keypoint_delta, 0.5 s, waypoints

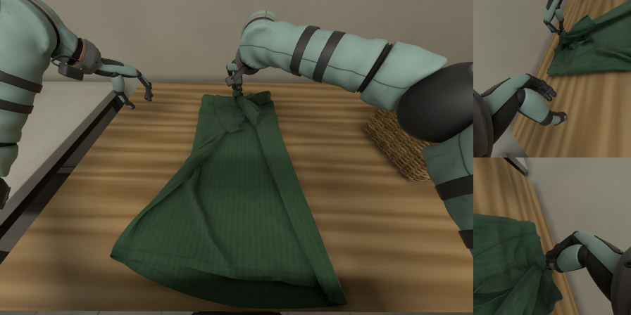R 4 258 481, 10 97 23, -50 -15 85, 0, tips 11 36 104, 19 43 106, 4 36 104. L -262 242 390, 0 100 0, -63 0 -78, 35, tips 13 -16 105, 17 -63 105, 3 -63 105. Base. Head 0 30. Camera 364, 0 78 62, 100 0 0

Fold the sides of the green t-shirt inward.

R454550500512498499514499500t507535479i496476486m501491494 L500500500503500504497500497t500500500i500500500 B500500500 E500501
